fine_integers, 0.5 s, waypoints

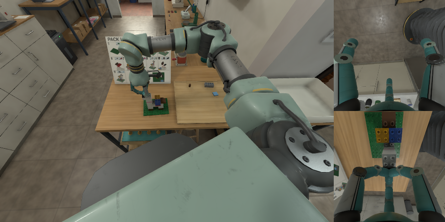R 506 -103 989, 0 0 -100, -62 78 0, 0, tips 0 -8 133, 5 2 133, -5 2 133. L 290 449 1167, 0 0 -100, 0 -100 0, 142, tips 0 82 147, 71 -41 147, -71 -41 147. Base. Head -27 56. Camera 88 -30 1430, 50 -25 -83, -45 -89 0
50591,-10336,98861,10341,-29643,-23,0,0,-792,13258,542,238,13261,-528,202,13314,29046,44927,116658,31394,13,-15,14210,0,8201,14657,7110,-4104,14653,-7109,-4104,14653,0,0,0,-4681,9777

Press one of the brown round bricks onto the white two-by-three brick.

50619,-10296,100607,10354,-29664,-26,0,0,-692,13157,242,38,13061,-128,2,13114,29099,44924,116625,31384,7,-31,14210,0,8201,14656,7110,-4104,14652,-7110,-4105,14653,-4,-9,-1,-4675,9778
